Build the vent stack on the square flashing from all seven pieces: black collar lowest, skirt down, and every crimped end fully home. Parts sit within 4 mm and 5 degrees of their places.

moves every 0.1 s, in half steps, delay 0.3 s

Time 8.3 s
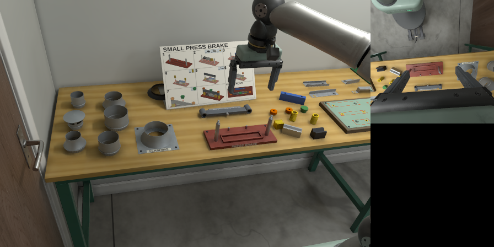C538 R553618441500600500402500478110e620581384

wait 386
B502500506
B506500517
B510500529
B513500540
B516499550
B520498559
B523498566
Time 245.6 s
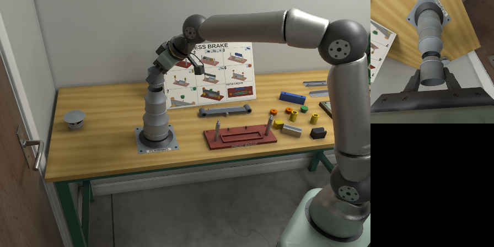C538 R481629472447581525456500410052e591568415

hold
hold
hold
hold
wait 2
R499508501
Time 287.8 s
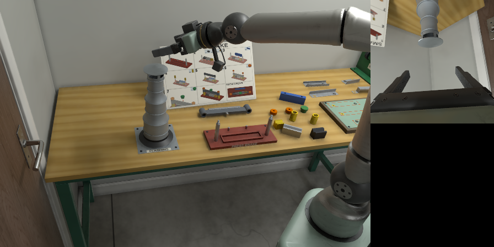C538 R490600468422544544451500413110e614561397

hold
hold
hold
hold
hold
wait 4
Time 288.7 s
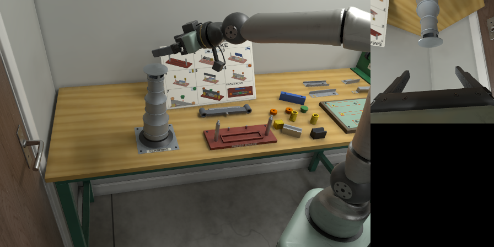C538 R490600468422544544451500413110e614561397

hold
hold
hold
hold
hold
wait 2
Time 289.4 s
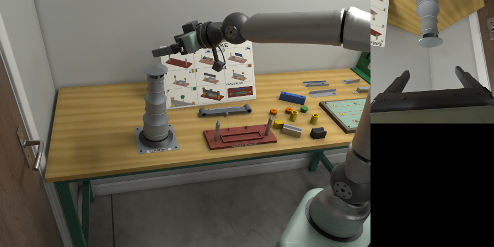C538 R490600468422544544451500413110e614561397

hold
hold
hold
hold
hold
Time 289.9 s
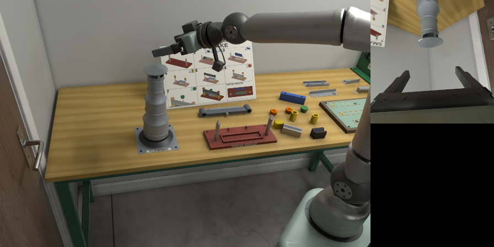C538 R490600468422544544451500413110e614561397

hold
hold
hold
hold
hold
hold
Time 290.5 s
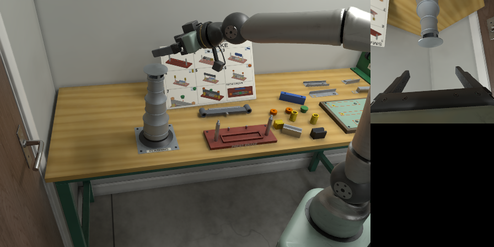C538 R490600468422544544451500413110e614561397

done
